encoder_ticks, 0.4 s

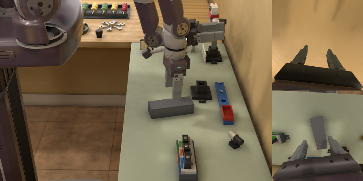R joints -18 44 35 82 -2 19 12, 434 -69 95, -1 -1 -100, -14 99 -1, 70. L joints -15 43 78 42 0 -83 0, 600 40 248, 95 -27 18, 27 96 1, 64. Torso joints 811. Base. Camera 252 -1147 772, 5 85 -53, 100 -6 -1
1841,2549,2444,2985,2024,2267,2190,70,1873,2535,2938,2524,2044,1102,2045,64,811,0,0,2048

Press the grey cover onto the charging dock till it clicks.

1834,2578,2446,2965,2038,2254,2183,70,1873,2535,2938,2524,2043,1102,2045,64,811,0,0,2048
